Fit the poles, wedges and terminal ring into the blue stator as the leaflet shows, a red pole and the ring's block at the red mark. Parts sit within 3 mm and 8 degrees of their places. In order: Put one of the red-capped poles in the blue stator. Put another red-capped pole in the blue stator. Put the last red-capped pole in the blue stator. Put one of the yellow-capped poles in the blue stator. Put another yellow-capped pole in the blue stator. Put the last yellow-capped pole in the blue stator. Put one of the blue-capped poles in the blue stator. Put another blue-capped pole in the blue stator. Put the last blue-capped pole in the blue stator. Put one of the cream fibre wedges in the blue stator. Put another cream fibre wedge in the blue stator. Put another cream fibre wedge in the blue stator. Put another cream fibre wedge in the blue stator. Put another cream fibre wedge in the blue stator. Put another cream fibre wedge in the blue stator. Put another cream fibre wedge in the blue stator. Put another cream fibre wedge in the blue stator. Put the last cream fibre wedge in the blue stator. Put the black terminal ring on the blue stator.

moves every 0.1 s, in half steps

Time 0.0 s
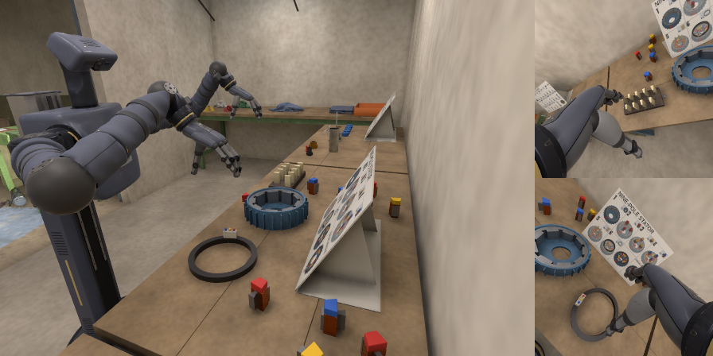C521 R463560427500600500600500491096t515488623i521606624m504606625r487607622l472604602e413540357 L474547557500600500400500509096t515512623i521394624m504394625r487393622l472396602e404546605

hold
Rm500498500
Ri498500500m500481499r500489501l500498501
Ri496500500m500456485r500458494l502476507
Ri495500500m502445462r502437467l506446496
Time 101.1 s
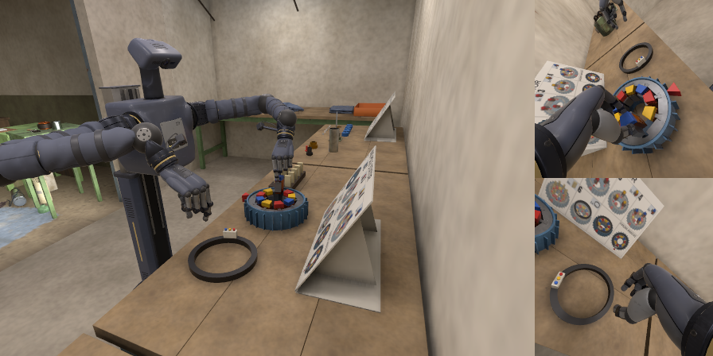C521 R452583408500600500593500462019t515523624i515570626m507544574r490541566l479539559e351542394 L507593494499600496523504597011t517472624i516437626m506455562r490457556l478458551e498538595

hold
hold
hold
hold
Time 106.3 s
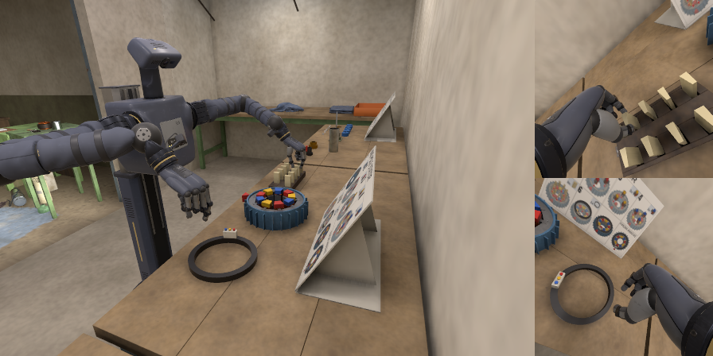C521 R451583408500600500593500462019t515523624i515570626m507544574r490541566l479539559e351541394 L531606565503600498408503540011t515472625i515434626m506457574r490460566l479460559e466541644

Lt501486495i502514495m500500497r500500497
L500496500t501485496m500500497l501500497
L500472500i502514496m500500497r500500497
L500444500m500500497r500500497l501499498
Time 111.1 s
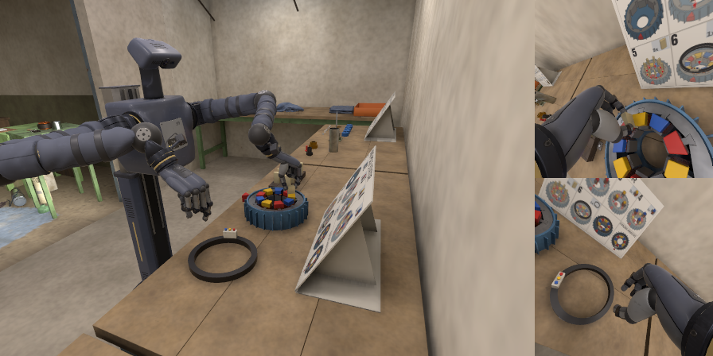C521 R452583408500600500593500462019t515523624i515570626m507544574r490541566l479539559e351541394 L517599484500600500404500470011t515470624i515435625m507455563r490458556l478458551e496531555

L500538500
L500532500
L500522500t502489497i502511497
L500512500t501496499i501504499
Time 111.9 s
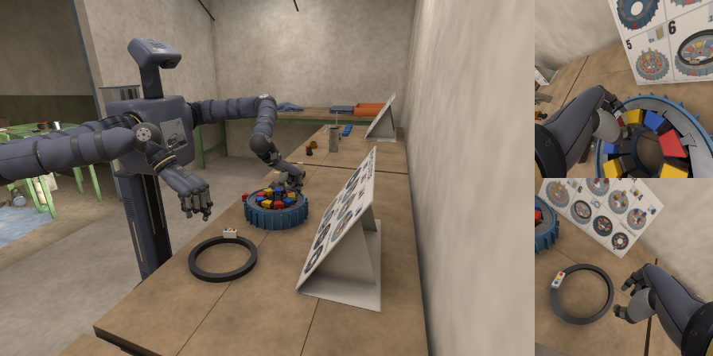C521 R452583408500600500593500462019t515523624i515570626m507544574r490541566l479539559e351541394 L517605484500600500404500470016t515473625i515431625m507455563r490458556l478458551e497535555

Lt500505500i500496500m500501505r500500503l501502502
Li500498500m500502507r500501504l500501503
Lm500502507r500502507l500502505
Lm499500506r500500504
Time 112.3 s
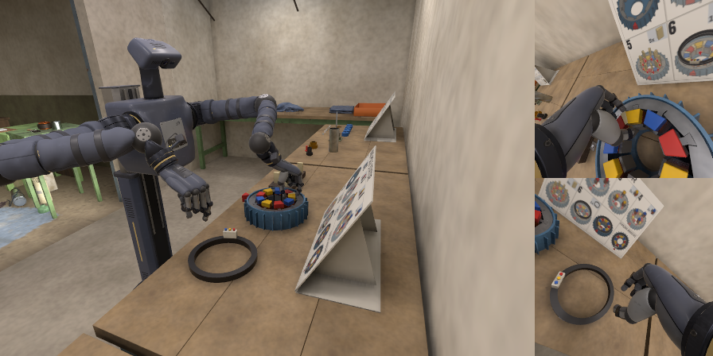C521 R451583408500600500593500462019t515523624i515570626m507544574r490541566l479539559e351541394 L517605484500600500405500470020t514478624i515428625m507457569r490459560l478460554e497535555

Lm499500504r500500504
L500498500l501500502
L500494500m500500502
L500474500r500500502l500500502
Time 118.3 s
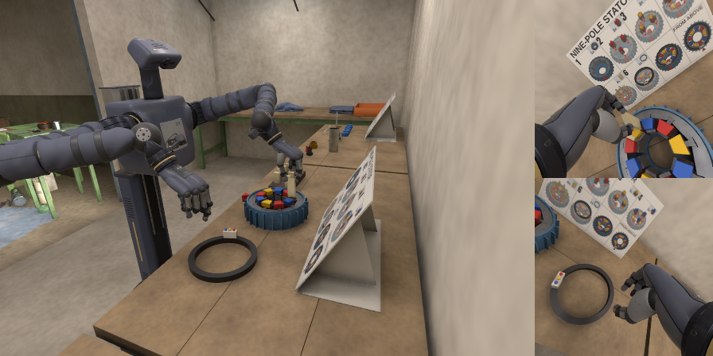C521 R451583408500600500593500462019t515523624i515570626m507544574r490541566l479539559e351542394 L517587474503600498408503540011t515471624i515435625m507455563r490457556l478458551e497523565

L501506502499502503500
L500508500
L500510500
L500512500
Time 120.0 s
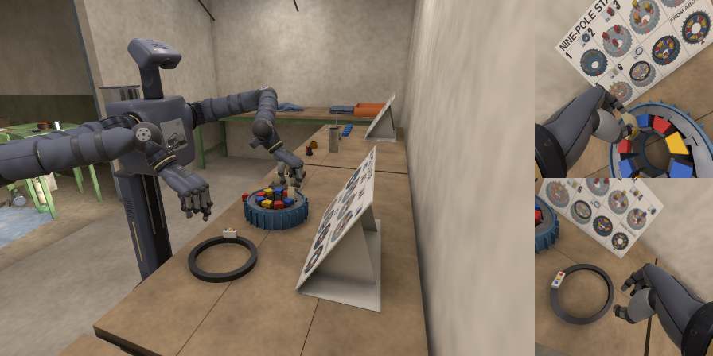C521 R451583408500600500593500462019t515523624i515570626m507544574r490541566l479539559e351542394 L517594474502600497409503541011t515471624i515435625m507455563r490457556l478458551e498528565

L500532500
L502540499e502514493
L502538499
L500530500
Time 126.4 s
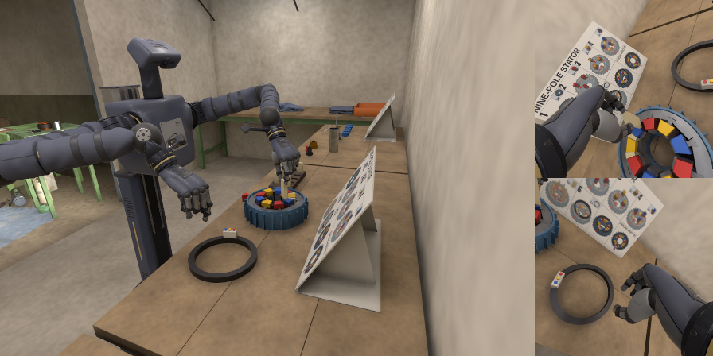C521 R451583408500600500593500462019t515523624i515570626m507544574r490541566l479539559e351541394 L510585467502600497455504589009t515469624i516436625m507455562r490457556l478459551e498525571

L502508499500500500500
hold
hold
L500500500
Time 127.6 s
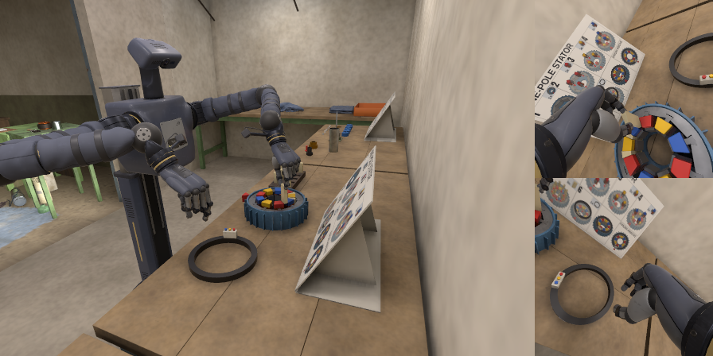C521 R452583408500600500593500462019t515523624i515570626m507544574r490541566l479539559e351541394 L509589468501600500455501589008t515469624i516436625m507455562r490457556l478459551e498526569

L500510500
L500510500
L500510500
L500510500
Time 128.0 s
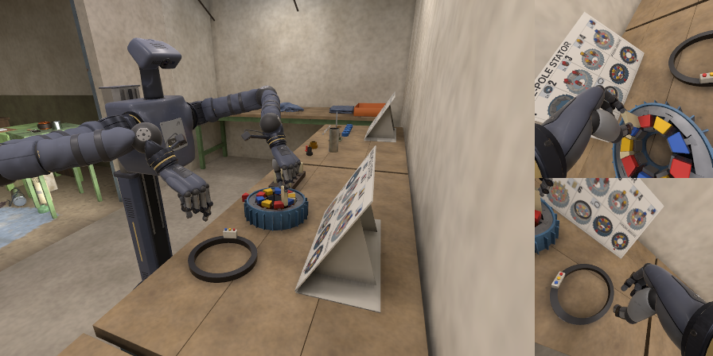C521 R452583408500600500593500462019t515523624i515570626m507544574r490541566l479539559e351541394 L510591467501600500455501589008t515469624i516436625m507455562r490457556l478459551e498527569

L500510500
L500510500
L501510502
L501510502
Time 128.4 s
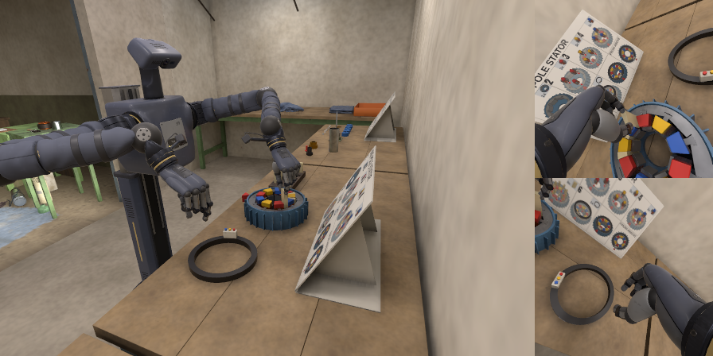C521 R452583408500600500593500462019t515523624i515570626m507544574r490541566l479539559e351541394 L510594468501600500455501589008t515469624i516436625m507455562r490457556l478459551e498529568

hold
hold
hold
L500516500e500502494
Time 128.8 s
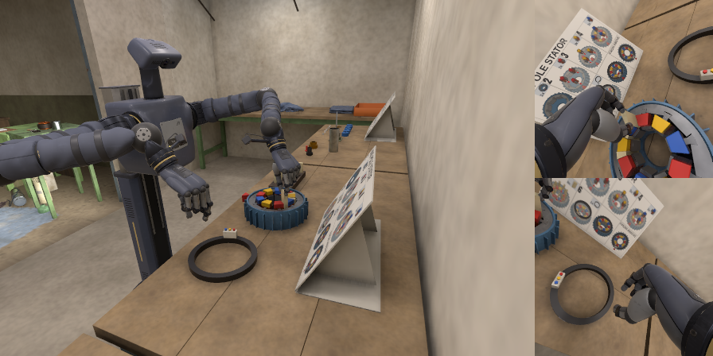C521 R452583408500600500593500462019t515523624i515570626m507544574r490541566l479539559e351541394 L510594468501600500455501589008t515469624i516436625m507455562r490457556l478459551e499529569

L500532500
L500540500
L500538500
L500530500
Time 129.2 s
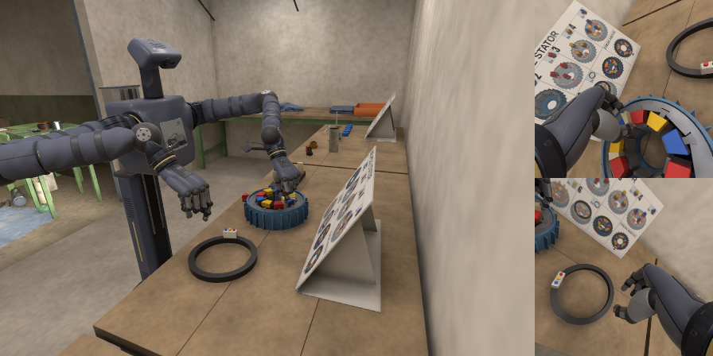C521 R452583408500600500593500462019t515523624i515570626m507544574r490541566l479539559e351541394 L510602468501600500455500589009t515469624i516436625m507455562r490457556l478459551e499533567

L498522501t501490497i501509497
L498512501t500496499i500503499
L500504500t500501500i500499500
Lt500502500i500499500
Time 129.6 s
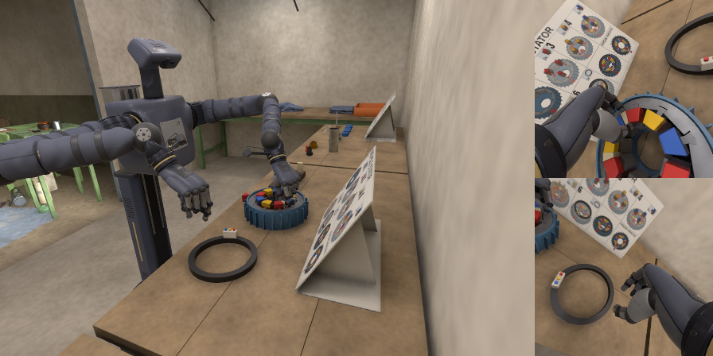C521 R452583408500600500593500462019t515523624i515570626m507544574r490541566l479539559e351541394 L510605468501600500455501589011t515470624i515434625m507455562r490457556l478459551e499534567

Lt500503500i500498500
Lt500503500i500497500
Lt500503500
Lt500504500m500501502r500501502l500501501
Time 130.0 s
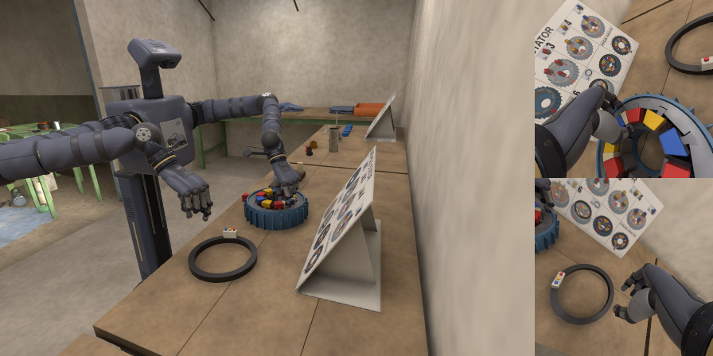C521 R451583408500600500593500462019t515523624i515570626m507544574r490541566l479539559e351541394 L510605468501600500455501589016t515474624i515431625m507455562r490457556l478459551e499534567

Lm500501506r500503503
Li500499500r500502506l501502505
Lm499500506r500501504l501501504
L500498500t500501500m499500506r500500503
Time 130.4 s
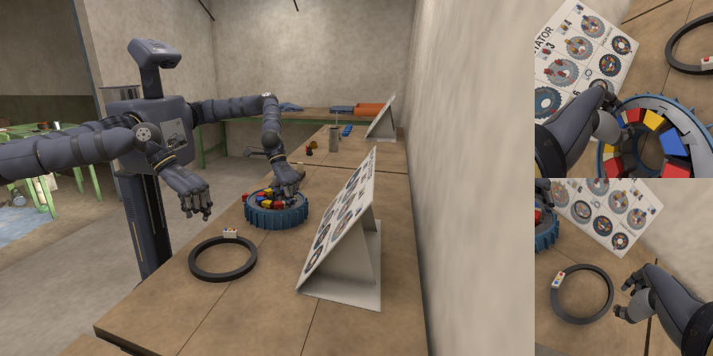C521 R451583408500600500593500462019t515523624i515570626m507544574r490541566l479539559e351541394 L510605468501600500455501589019t515477624i515429625m507456569r490460561l478461555e499534567

L500492500r500500502l500500502
L500474500m500500503r500500502
L499454504i500499500m500500502r500500504l501500504e496468508
L502438525500494500500t501495500i501504500m500500501r500500502l501500502
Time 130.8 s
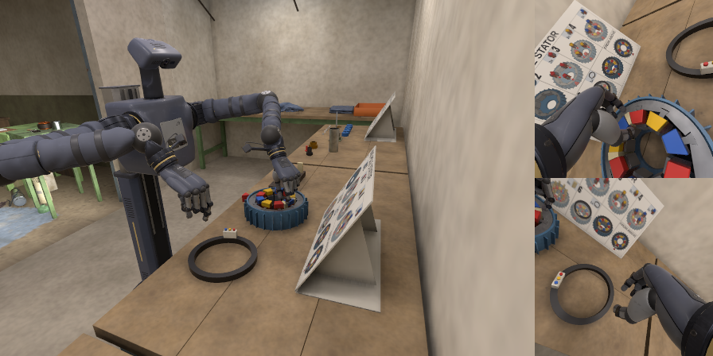C521 R452583408500600500593500462019t515523624i515570626m507544574r490541566l479539559e351542394 L510601468501600500455501589020t515477624i515429625m506456573r490460563l478461557e499531568

L505436553500484500500t500499500i500502500m500500501r500500502l500500502
L511456583498474501500t500496499i500504499m501500500
L514480603498468501500t500502500i499500500m500500501l500500501e493480591
L513494614500466500500e488486595
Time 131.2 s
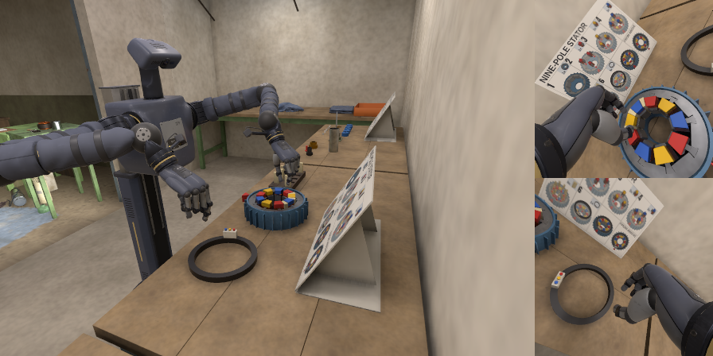C521 R451583408500600500593500463019t515523624i515570626m507544574r490541566l479539559e351541394 L512590484501600498440502580015t515474624i515432625m507457574r490460566l478461560e498525584

L513496614500466500500t500502501e483492592
L513500612500466500500e478500592
L513502612499466498500e474506591
L513506614499466498500e469510589
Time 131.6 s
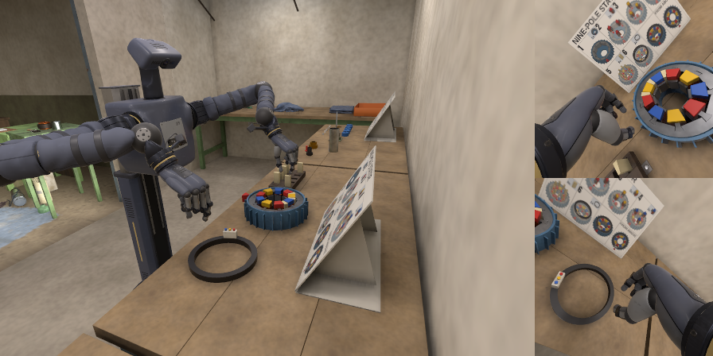C521 R451583408500600500593500463019t515523624i515570626m507544574r490541566l479539559e351541394 L514590509502600498421503562018t515476625i515430625m506457575r490460566l479461560e493524605

L515510611502466499500
L513522601502468499500
L509534583500474500500
L505542553500484500500
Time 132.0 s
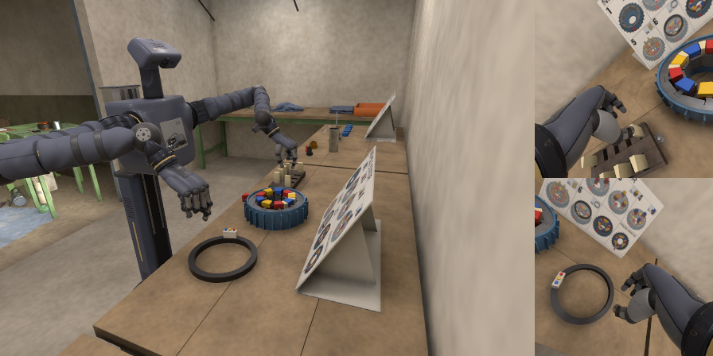C521 R451583408500600500593500463019t515523624i515570626m507544574r490541566l479539559e351541394 L517593528504600498410504544018t515476625i515430625m506457575r490460566l479461560e486529621

L503540522
L499526504503498501500
L500508500
hold
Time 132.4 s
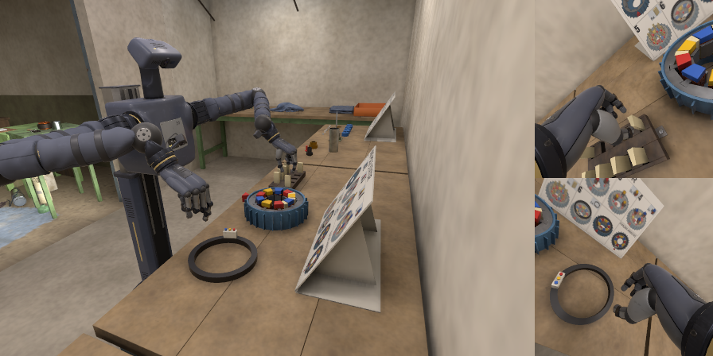C521 R452583408500600500593500462019t515523624i515570626m507544574r490541566l479539559e351541394 L517600533503600498408504539018t515476625i515430625m506457575r490460566l479461560e486532623

hold
L500516500499500498500e502502499
L500532500t500495500i500503500e504508494
L500532500t500494500i500504500
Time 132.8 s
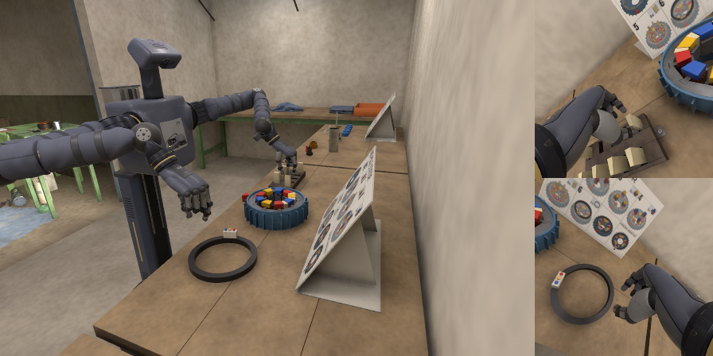C521 R451583408500600500593500462019t515523624i515570626m507544574r490541566l479539559e351542394 L517602533504600498408504539018t515476625i515430625m506457575r490460566l479461560e486533622

L502522499t500494500i500504500
L500512500t500495500i500504500
Lt500496499m500500499
Lt501491497i501509497m500500497r500499498l500500498
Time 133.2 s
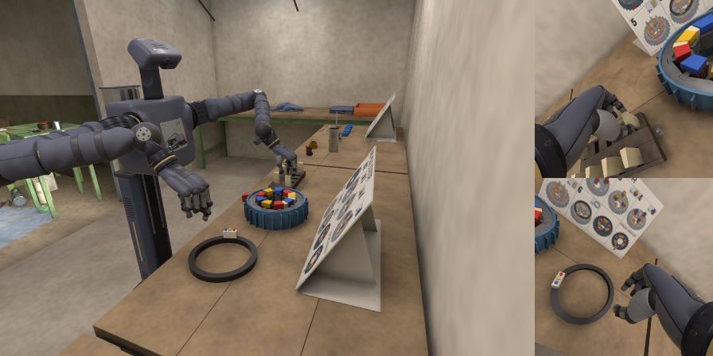C521 R451583408500600500593500462019t515523624i515570626m507544574r490541566l479539559e351542394 L518606533504600498408504539011t515471625i515433626m506457574r490460566l479461560e487534621

Lt501486495i502515495r500500497l501500497
L500496500m500500497r500500497
L500472500t501486496m500500497r500500497l501499497
L500444500m500500497r500500497
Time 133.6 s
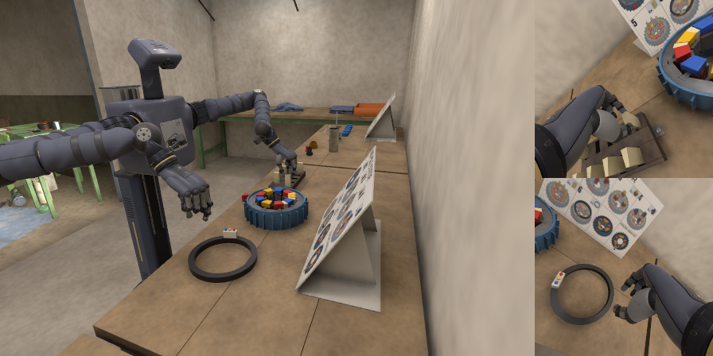C521 R452583408500600500593500462019t515523624i515570626m507544574r490541566l479539559e351542394 L517605533504600499408504539009t515469624i515435625m506456571r490460563l479461557e486533622

L498416494500504500500m500500497r500500497l500500498e488464508
L494400483500510500500m500500497r500500497l500500498e489454504
L486412448500530500500e502456482
L479438414501552502500m500500497r500499497l500499498e517466458
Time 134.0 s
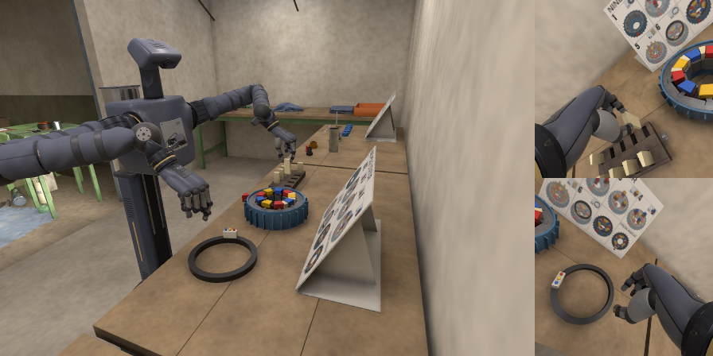C521 R451583408500600500593500462019t515523624i515570626m507544574r490541566l479539559e351541394 L516585528504600498413505549009t515469624i515435625m506456567r490460559l479460554e485525621

L473464391501566502500e527472438
L469482379500572500500m500500497l500499498
L468494376500574500500m500499498r499499499
L468500376498574501500
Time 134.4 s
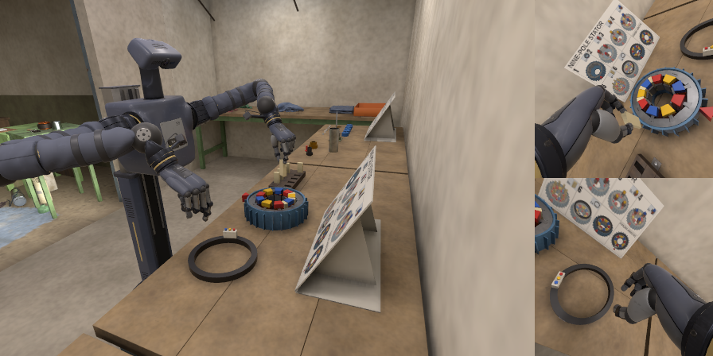C521 R451583408500600500593500462019t515523624i515570626m507544574r490541566l479539559e351542394 L509580503502600498449503586009t515469624i515435625m506456564r490459557l478459552e492521605

L468504376498574501500
L470508375498574501500r500498499e531532388
L472512381498570501500e524542384
L472516393498564501500
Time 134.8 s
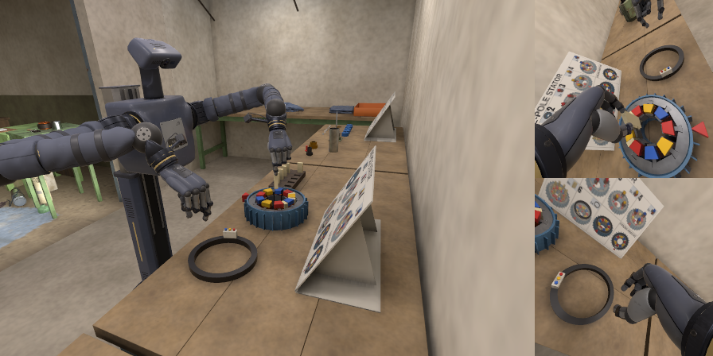C521 R452583408500600500593500462019t515523624i515570626m507544574r490541566l479539559e351541394 L504580480500600497495503600009t515469624i515435625m506455563r490457556l478459551e498527581

L479528427498544501500
L489536461497522499500
L496524489497508499500
L500508500
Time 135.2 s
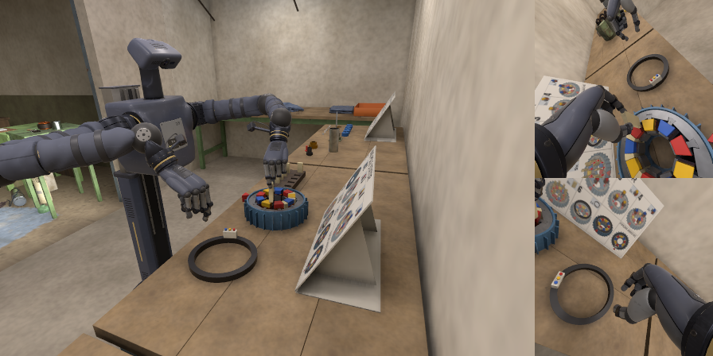C521 R452583408500600500593500462019t515523624i515570626m507544574r490541566l479539559e351542394 L500586466499600496523504597009t515469624i515435625m506455563r490457556l478459551e499535569

hold
L500502500500500500500
L500502500502500499500
L501500502506498498500
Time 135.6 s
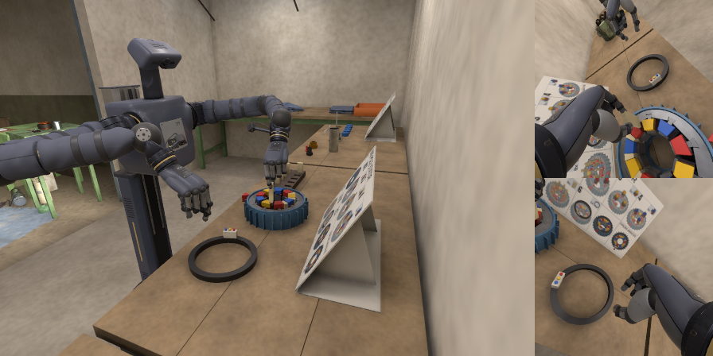C521 R452583408500600500593500462019t515523624i515570626m507544574r490541566l479539559e351542394 L500587466499600497523504597008t515468624i515435625m506455563r490457556l478459551e499536569

L501500502509498497500
L500504500508498497500
L500508500
L500510500
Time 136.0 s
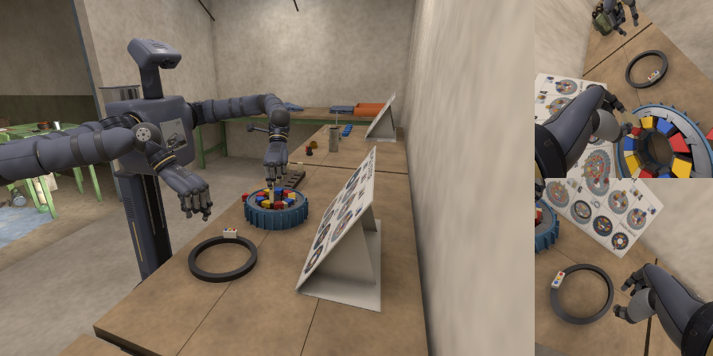C521 R451583408500600500593500462019t515523624i515570626m507544574r490541566l479539559e351542394 L500587466501600501522499598008t515468624i515435624m506455563r490457556l478459551e499534567

L501510502
L500510500
L500510500
L500510500
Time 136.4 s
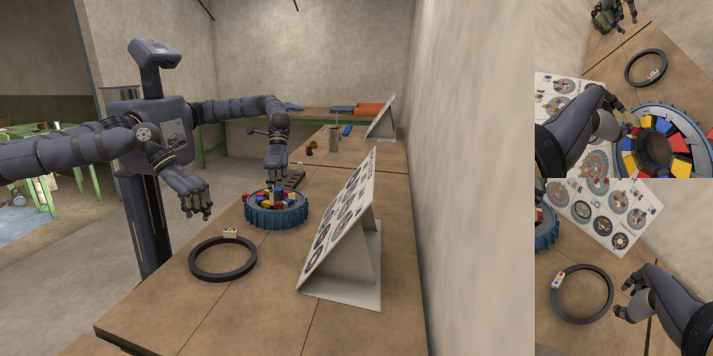C521 R452583408500600500593500462019t515523624i515570626m507544574r490541566l479539559e351542394 L500590466501600501522499598008t515468624i515436624m506455563r490457556l478459551e499535567

L500510500
L498510501
L498510501
L500510500e500500500
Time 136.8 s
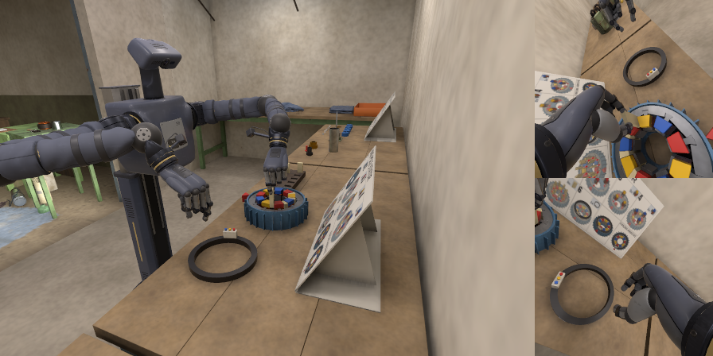C521 R452583408500600500593500462019t515523624i515570626m507544574r490541566l479539559e351542394 L500592466501600501522499598008t515468624i515436624m506455563r490457556l478459551e499537567

L500510500e500500500
L500510500e500502500
L500510500
L500506500
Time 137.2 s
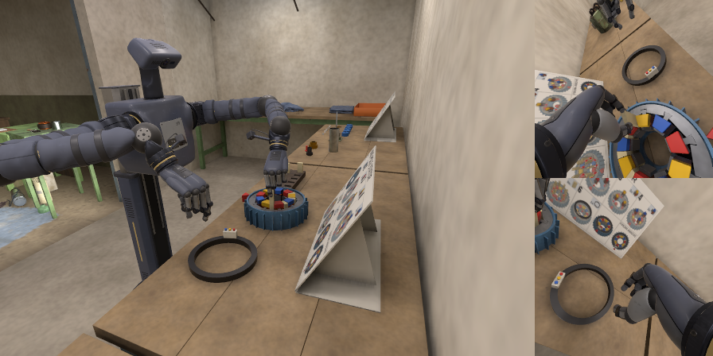C521 R451583408500600500593500462019t515523624i515570626m507544574r490541566l479539559e351542394 L500594466501600501522499598008t515468624i515436624m506455563r490457556l478459551e499537567

hold
hold
hold
L500516500
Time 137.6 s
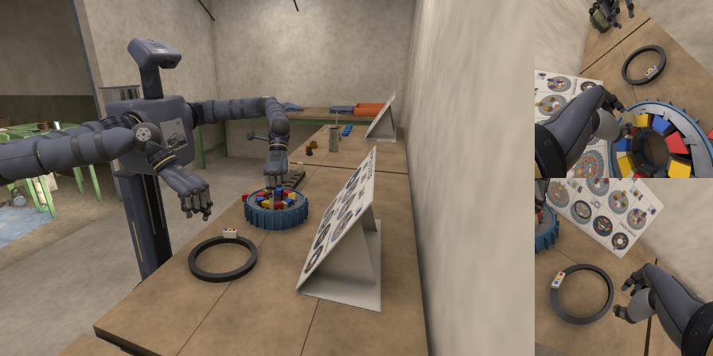C521 R451583408500600500593500462019t515523624i515570626m507544574r490541566l479539559e351541394 L500595466501600501522499598008t515468624i515436624m506455563r490457556l478459551e499537567

L500532500
L501540502
L501538502
L500530500
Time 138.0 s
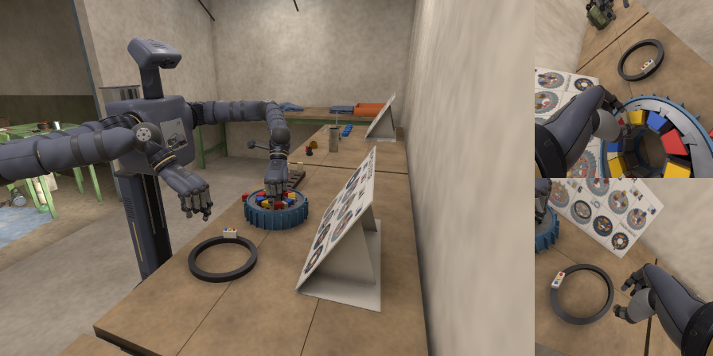C521 R452583408500600500593500462019t515523624i515570626m507544574r490541566l479539559e351541394 L500603467501600501521499598008t515468624i515436624m506455563r490457556l478459551e500541567

L500522500t501491498i502510498
L500512500t501497499i501503499
Lt500501500i500499500
Lt500502500i499498500
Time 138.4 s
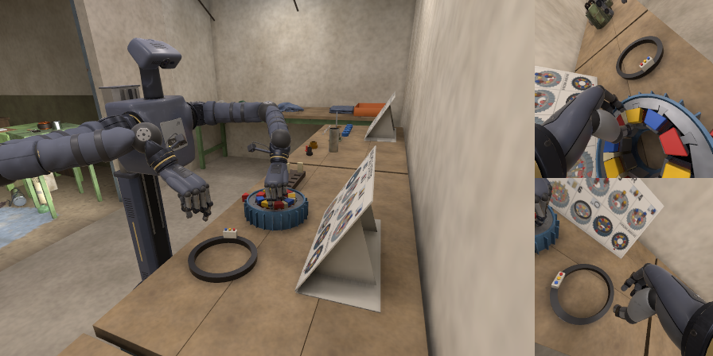C521 R452583408500600500593500462019t515523624i515570626m507544574r490541566l479539559e351541394 L500605467501600501522499598010t515470624i515434625m506455563r490457556l478459551e500543567

Lt500503500i499496500
Lt500503500i500496500
hold
Lt500504500i500499500m500501503r500502502l500501502
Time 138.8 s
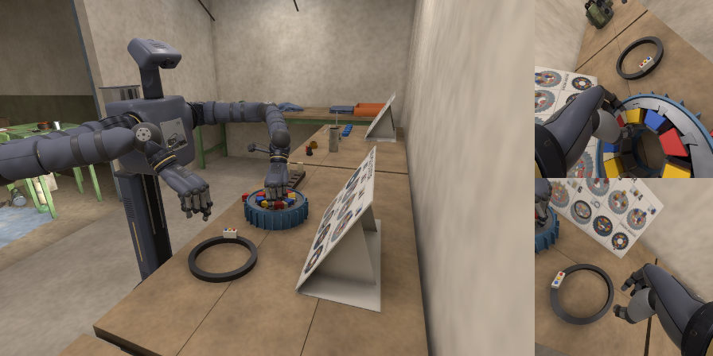C521 R451583408500600500593500462019t515523624i515570626m507544574r490541566l479539559e351541394 L500605467501600501522499598016t515473624i515430625m506455563r490457556l478459551e500543567

Lt500504500m500500506r500503504l500501503
Li500499500m500500506r500502507l501503504
Lm500500506l501501505
L500498500m500501504r500500504
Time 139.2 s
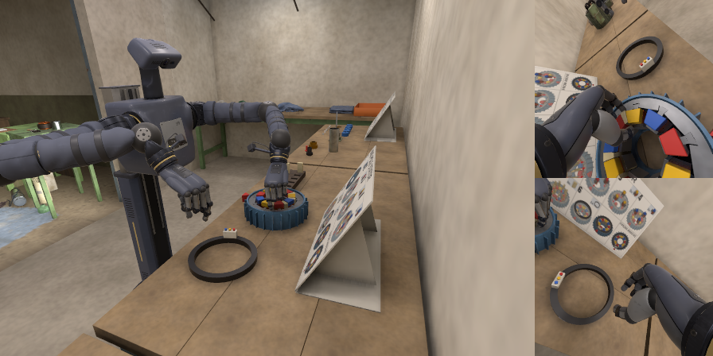C521 R451583408500600500593500462019t515523624i515570626m507544574r490541566l479539559e351541394 L500605467501600501522499598019t514477624i515429625m506456570r490460562l479461556e500543567

L500492500t501501500m500501503l500500503
L500474500m500500502r500500502e500482500
L499452504t500499500i500501500m500500502r500500502l500500502e499464504
L494430525500494500500t500496500i500502500r500500501l500500501
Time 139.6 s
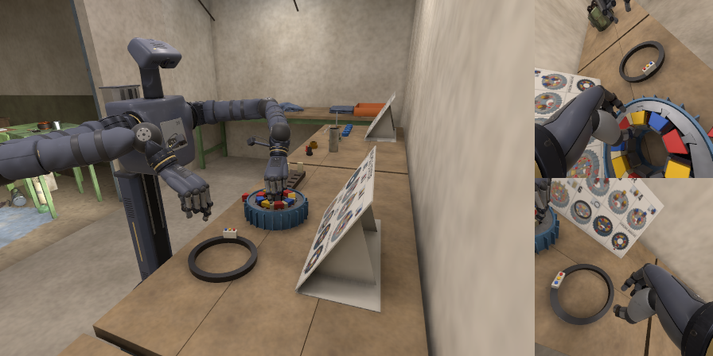C521 R452583408500600500593500462019t515523624i515570626m507544574r490541566l479539559e351541394 L500598467501600501521499598019t515477624i515429625m507457574r490460565l478461559e500539567

L486422551500486500500t500499500r500500501
L481434580500480500500t500496500i500503500
L476454603501476502500t500502500i500500501
L474462610499472503500t500497500i500503500e478456615
